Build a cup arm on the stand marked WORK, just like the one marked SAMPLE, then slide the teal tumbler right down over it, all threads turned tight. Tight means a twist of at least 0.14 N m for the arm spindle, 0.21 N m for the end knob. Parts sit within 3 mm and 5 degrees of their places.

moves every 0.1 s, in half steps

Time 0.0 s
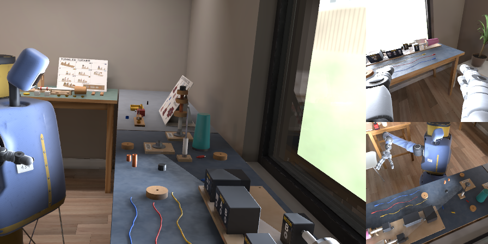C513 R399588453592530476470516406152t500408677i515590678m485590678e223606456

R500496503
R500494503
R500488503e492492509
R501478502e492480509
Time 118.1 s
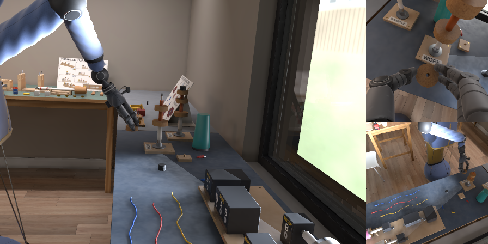C513 R446602673555583514542488410044t500465676i515525676m485537678e401479567

R538394504500504500500e465460476
R535394504e464458485
R535392506500502500500e466462491
R535394506500504500500
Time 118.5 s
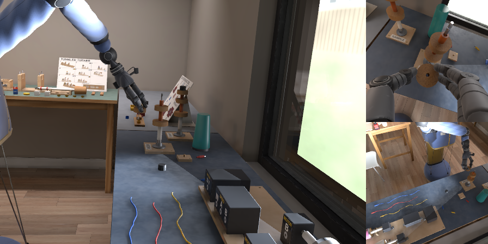C513 R453583674554583513540488409044t500465676i515525676m485537678e393470563

R536394505
R536400505499504498500
R531408504e476474505
R522430506e482478506
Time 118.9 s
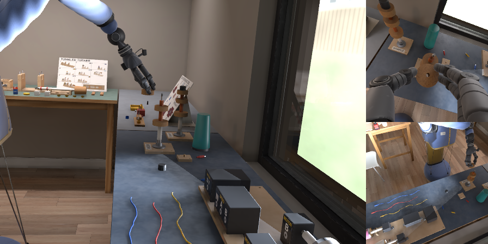C513 R462560675555583512538488408044t500465676i515525676m485537678e387463563

R514450505499502498500
R507476502
hold
hold
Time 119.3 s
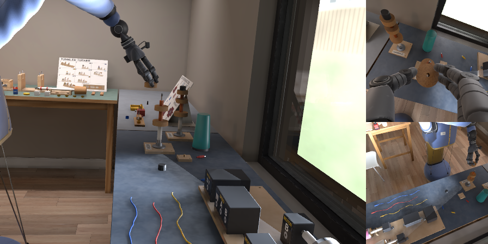C513 R465554675555583511537488408044t500465676i515525676m485537678e386461564

hold
hold
hold
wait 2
R518502504
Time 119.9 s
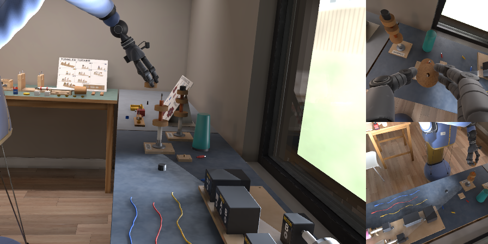C513 R465554675555583511537488408044t500465676i515525676m485537678e385461564

R539506506m500486497
R553510508501500502500
R556514508
R540516507
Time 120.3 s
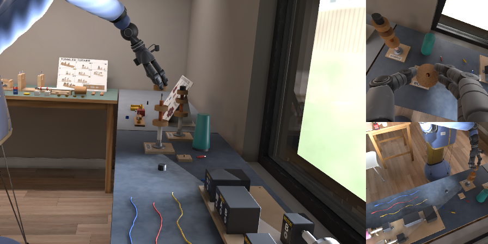C513 R476557676554583511537488408043t500465676i515525676m485537678e390465567

R519518506
R504518502
R498516501e506510498
R498516501e507508500
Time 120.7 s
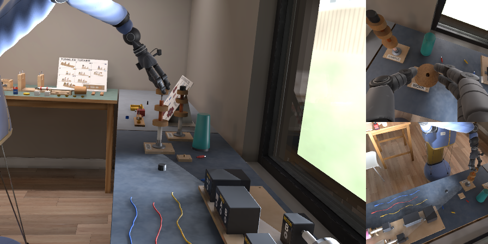C513 R478561676554583511537489408043t500465676i515525676m485537678e392467568

R497518502e510510500
R497522502e512514499
R497524502
R497522502
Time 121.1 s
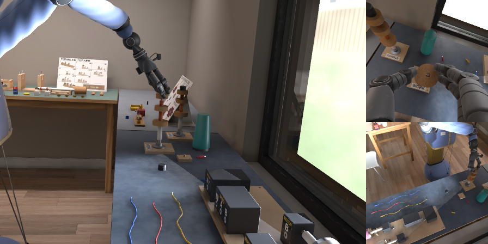C513 R478566676555583511537488408043t500465676i515525676m485537678e393469568

R497518502
R497510502
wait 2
Rt500504499m500493499
Rt500500499m500499500
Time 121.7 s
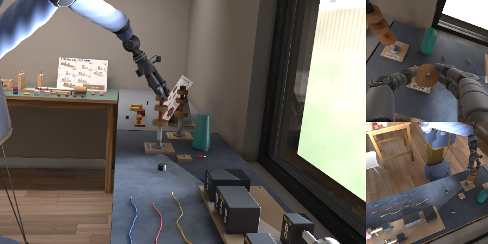C513 R478569676555583511537488408044t500465676i515525676m485537678e395470568

Rt500498500i500502500m500501500
Rt500497500i500503500m500503500
Rt500497500i500505500m500504500
Rt500493500i500513501m500508500
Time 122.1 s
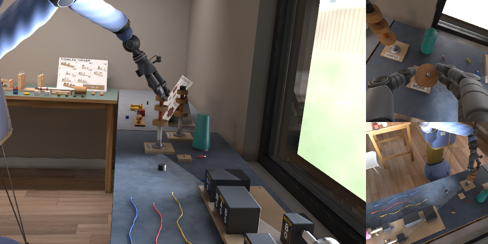C513 R478569676555583511537488408050t500462676i515528676m485540678e395470568

Rt500489500i500518501m500510499
Rm500505499
Ri500510501m500502500
hold
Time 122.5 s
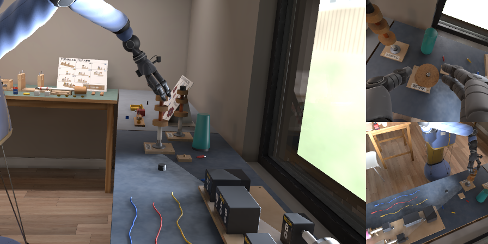C513 R478569676555583511537488408072t500452676i515545678m485548678e395470568

R497496502
R496492501
R490484500
R483476498
